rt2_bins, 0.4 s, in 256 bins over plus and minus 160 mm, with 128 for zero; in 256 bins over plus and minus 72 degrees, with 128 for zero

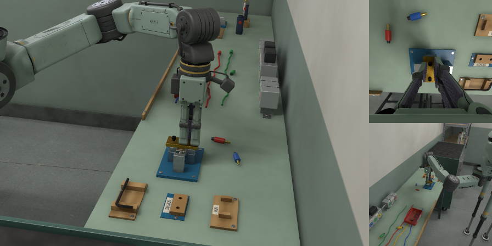R 684 4 75, 0 0 -100, -6 -100 0, 15. Base. Camera 691 -896 543, -2 90 -44, 100 5 6

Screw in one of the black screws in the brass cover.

0 130 124 128 128 129 216 222 128 128 128
